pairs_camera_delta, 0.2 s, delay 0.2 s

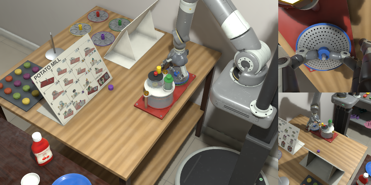R 213 -106 1952, 0 68 74, -53 -62 57, 25, tips 0 -27 157, 30 95 176, 0 21 160, -30 95 176. Camera 1373, 0 -69 -72

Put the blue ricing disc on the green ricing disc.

position x=+0 y=+0 z=+0 grip=+10 thumb thumb_x=+0 thumb_y=-5 thumb_z=+0 index index_x=+0 index_y=+0 index_z=+0 middle middle_x=+0 middle_y=+5 middle_z=+0 ring ring_x=+0 ring_y=-1 ring_z=+0
